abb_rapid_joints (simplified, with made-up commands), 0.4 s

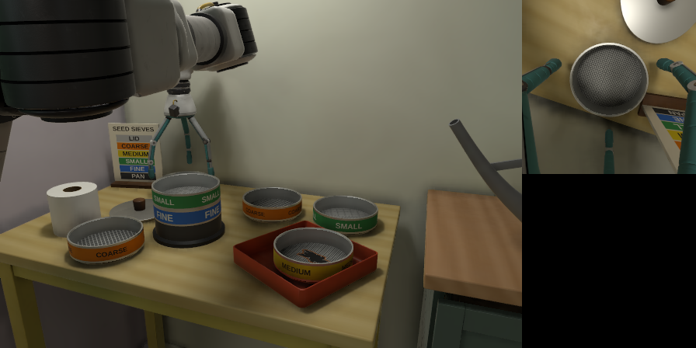R joints 100 4 -106 41 -76 83 138, 714 37 68, 0 0 -100, 22 98 0, 163, tips 0 -88 199, 77 44 199, -76 44 200. Torso joints 256. Base. Camera -246 -472 385, 91 28 -30, 29 -96 -1
MoveAbsJ [100.4,3.7,-105.6,40.8,-76.5,82.6,138.4], v10, fine, tool0;
g_MoveTo 163.3;
Set_thumb [0.0,-88.1,199.4];
Set_index [76.6,44.1,199.5];
Set_middle [-75.8,44.1,199.7];
Set_torso [256.5];
Set_base [0.0,0.0,0.0];

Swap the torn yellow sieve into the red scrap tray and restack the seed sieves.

MoveAbsJ [97.6,3.4,-106.3,40.1,-77.5,80.0,138.1], v80, fine, tool0;
g_MoveTo 148.0;
Set_thumb [0.0,-79.0,199.5];
Set_index [69.1,40.0,199.6];
Set_middle [-69.7,40.4,199.8];
Set_base [0.1,-0.1,0.0];
